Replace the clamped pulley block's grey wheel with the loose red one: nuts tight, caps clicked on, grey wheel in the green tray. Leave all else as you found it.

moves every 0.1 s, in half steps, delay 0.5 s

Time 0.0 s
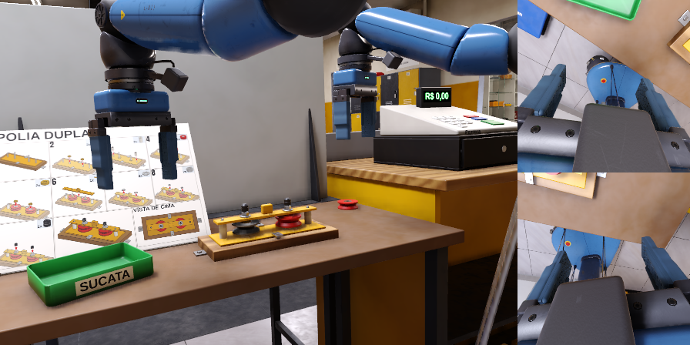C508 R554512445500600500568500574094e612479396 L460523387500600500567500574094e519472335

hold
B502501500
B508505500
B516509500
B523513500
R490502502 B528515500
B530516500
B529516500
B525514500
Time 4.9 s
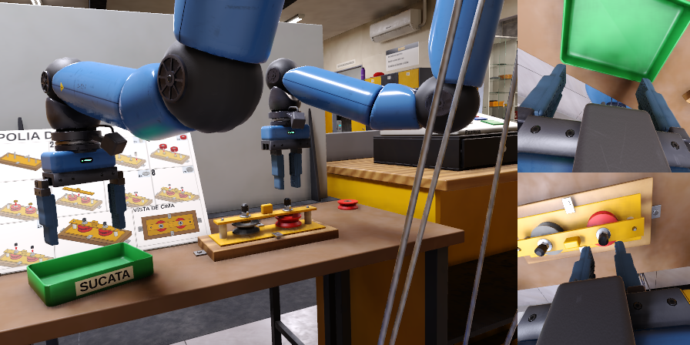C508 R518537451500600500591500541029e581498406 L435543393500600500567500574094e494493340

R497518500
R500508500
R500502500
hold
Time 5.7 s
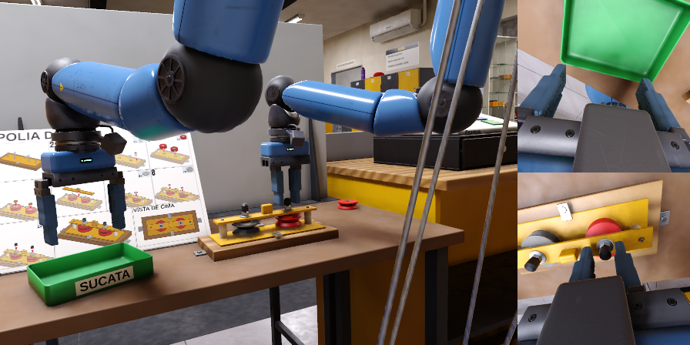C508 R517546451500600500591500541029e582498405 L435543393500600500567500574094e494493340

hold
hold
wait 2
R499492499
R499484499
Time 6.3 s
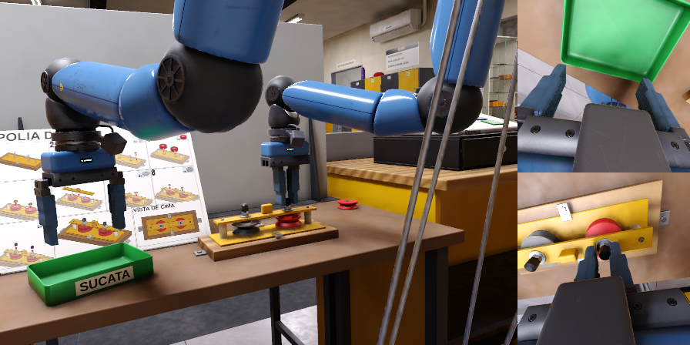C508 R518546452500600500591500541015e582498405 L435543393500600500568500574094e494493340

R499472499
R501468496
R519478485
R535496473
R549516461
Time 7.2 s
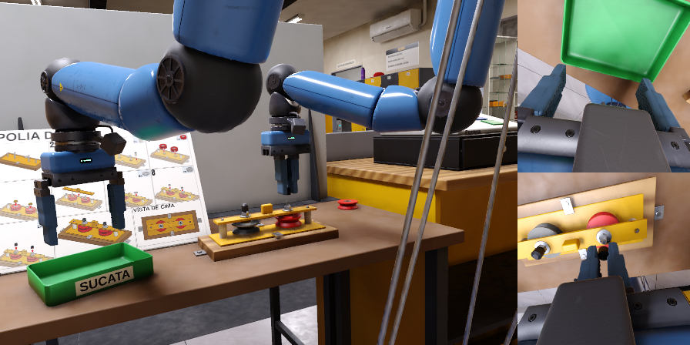C508 R519540450500600500591500541014e583499404 L435543393500600500567500574094e494493340

R535560473
R522556482
R511546491
R506530497
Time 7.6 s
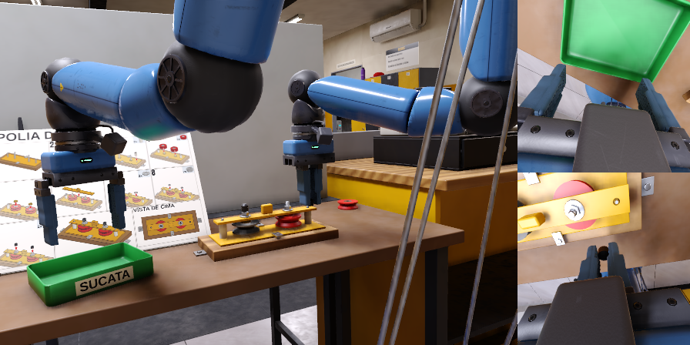C508 R530546441500600500591500541014e595499395 L435543393500600500567500574094e494493340

R501518499
R500510500
R499504501500500500515
hold
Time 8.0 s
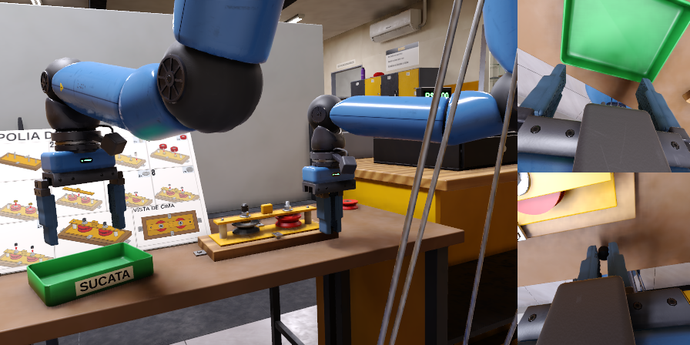C508 R538559435500600500591500541014e604499390 L435543393500600500567500574094e494493340

hold
hold
hold
hold
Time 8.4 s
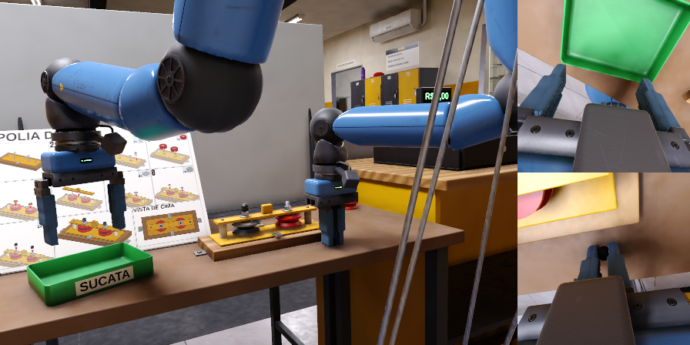C508 R538564435500600500591500541014e604498389 L435543393500600500567500574094e494493340

hold
hold
R501492499
R501482499
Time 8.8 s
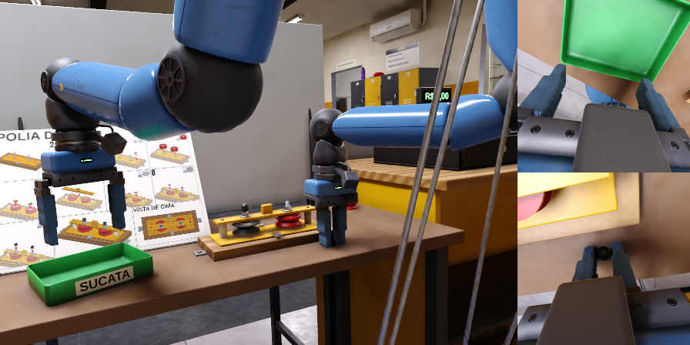C508 R538565435500600500591500541029e604499389 L435543393500600500567500574094e494493340

R500476500
R497472500
R485464502
R468458506
R447454508
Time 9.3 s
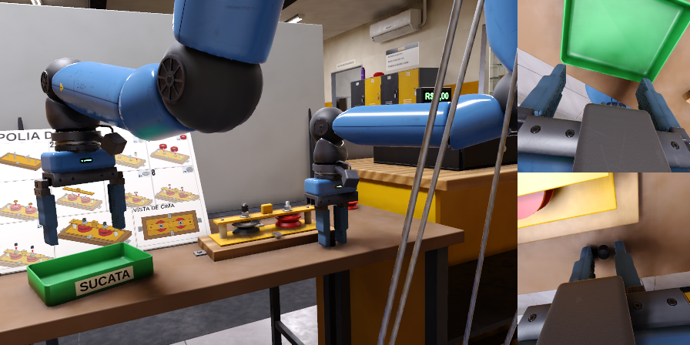C508 R538563435500600500591500541029e604499389 L435543393500600500567500574094e494493340

R431454511
R424458512
R421462513
R420464511
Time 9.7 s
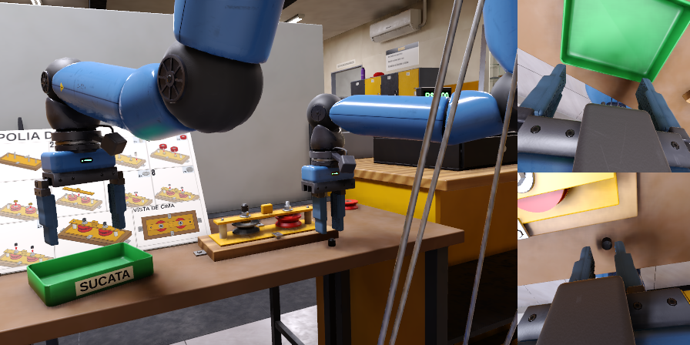C508 R536556435500600500591500541029e603499390 L435543393500600500567500574094e494493340

R420466511
R420468511
R423474511
R437484510
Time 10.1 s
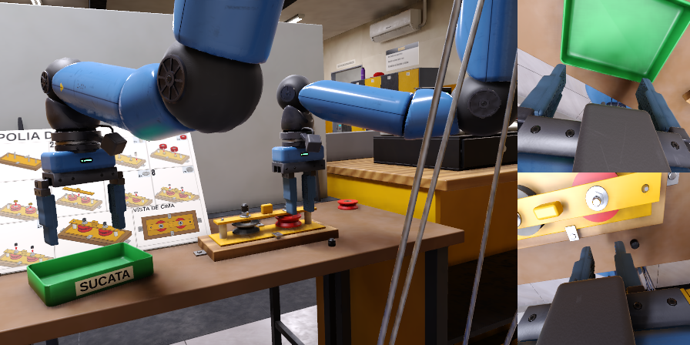C508 R521547438500600500591500541029e592499398 L435543393500600500567500574094e494493340

R454498507
R476520503
R494538500
R503534500
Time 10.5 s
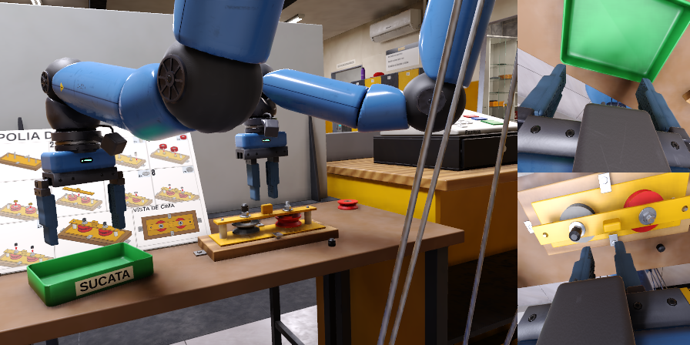C508 R503539440500600500591500541029e575497405 L435543393500600500567500574094e494493340

R503520500501502501500
R500510500
hold
hold
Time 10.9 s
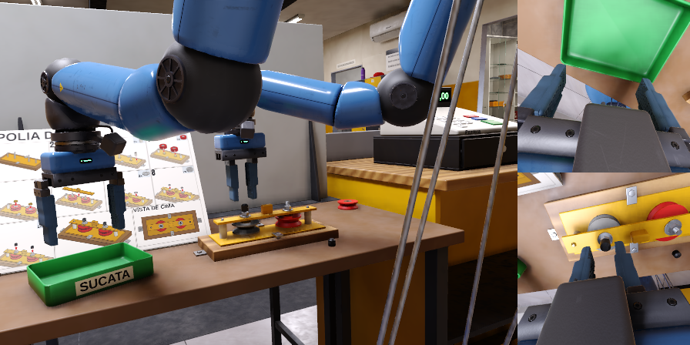C508 R494542441500600500591500541029e566495409 L435543393500600500567500574094e494493340

R500498500500500500471
hold
hold
hold
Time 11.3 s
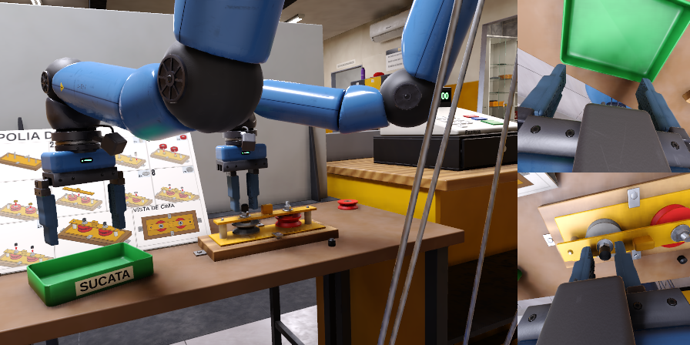C508 R494546441500600501592500540029e567495409 L435543393500600500567500574094e494493340

R499500499
hold
hold
hold
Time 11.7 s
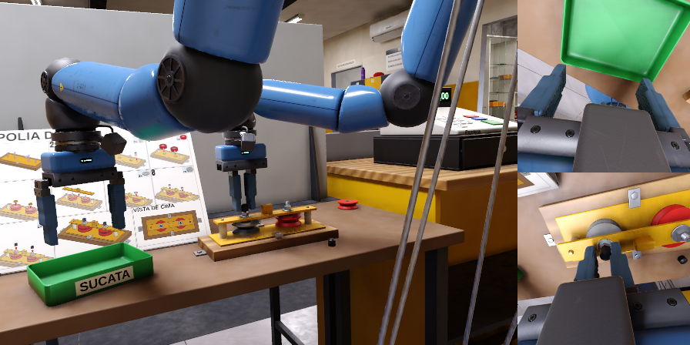C508 R495546442500600501592499540016e567495409 L435543393500600500567500574094e494493340

hold
R499492499
R499484499
R499472499
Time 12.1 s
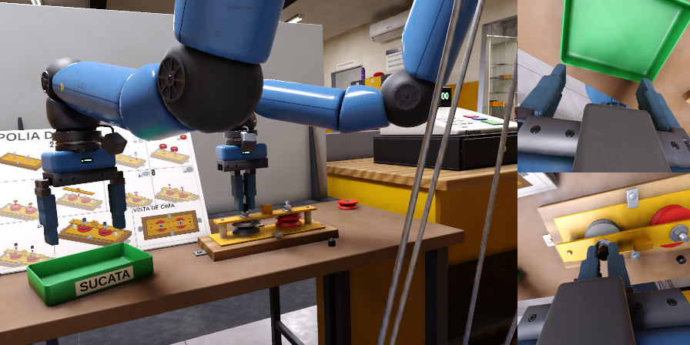C508 R495546442500600501592499540014e567495409 L435543393500600500567500574094e494493340

R500470494
R499488472
R497514449
R496538429
R494554420
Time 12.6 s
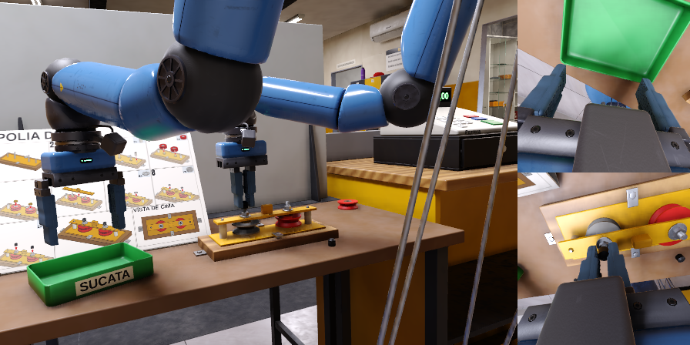C508 R494543442500600501592500540014e567495409 L435543393500600500567500574094e494493340

R496564421
R498564431
R499560450
R498550469
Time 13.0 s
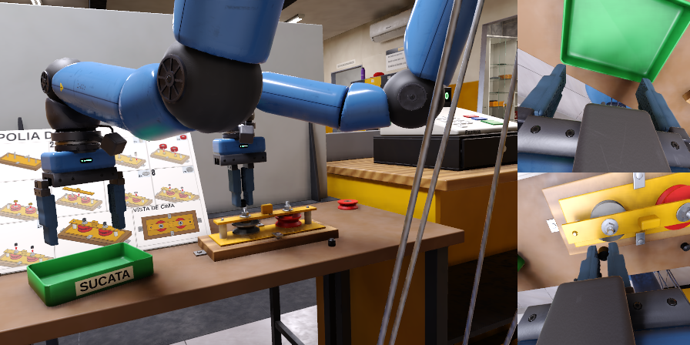C508 R494543434500600501592500540014e568495407 L435543393500600500567500574094e494493340

R499534486
R500520497
R500510500
R500504500500500500515
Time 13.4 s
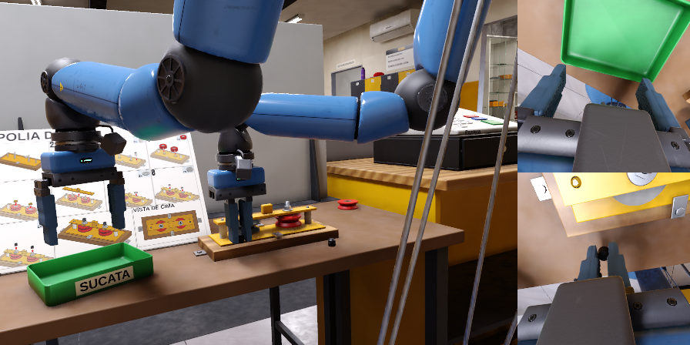C508 R493557417500600501592499540014e571497402 L435543393500600500567500574094e494493340

hold
hold
hold
hold
